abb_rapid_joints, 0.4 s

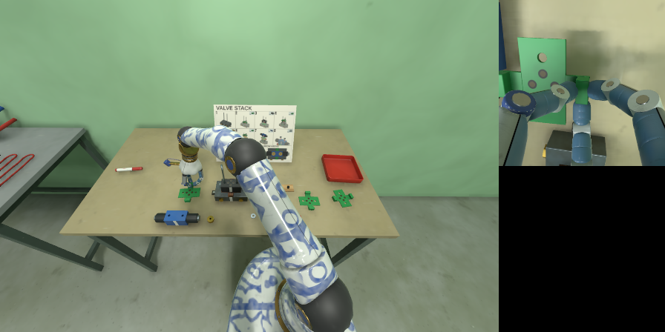R joints -31 55 15 63 -1 62 65, 502 413 76, -11 16 -98, 89 -42 -17, 9, tips 0 -12 147, 12 6 146, -10 6 146. Torso joints 569. Base. Head 0 48. Camera 19 151 731, 67 0 -74, 0 -100 0
MoveAbsJ [-30.9,54.7,14.6,63.2,-0.9,61.7,65.4], vmax, fine, tool0;
g_MoveTo 8.8;
Set_thumb [0.0,-12.4,146.8];
Set_index [12.2,6.4,146.2];
Set_middle [-9.6,5.5,145.7];
Set_torso [568.6];
Set_base [0.0,0.0,0.0];
Set_head [0.1,48.1];

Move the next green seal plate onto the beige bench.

MoveAbsJ [-31.5,57.7,14.2,63.7,-1.0,57.7,65.1], vmax, fine, tool0;
g_MoveTo 0.0;
Set_thumb [0.5,-0.4,140.7];
Set_index [-0.3,-3.3,138.4];
Set_middle [0.3,-1.8,139.8];
Set_base [0.0,0.1,0.0];
